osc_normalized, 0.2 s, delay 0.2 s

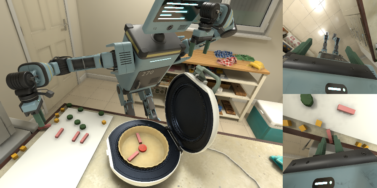R 223 -707 37, 17 10 -98, 97 -20 15, 26. L 351 101 311, 0 0 -100, 0 -100 0, 110. Base. Camera 896 -635 571, -69 48 -55, 53 84 7

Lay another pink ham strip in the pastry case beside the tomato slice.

[0.007, 0.001, -0.026, 0.000, 0.000, 0.000, 0.54, 0.000, 0.000, 0.000, 0.000, 0.000, 0.000, -1.00, 0.000, 0.000, 0.000]
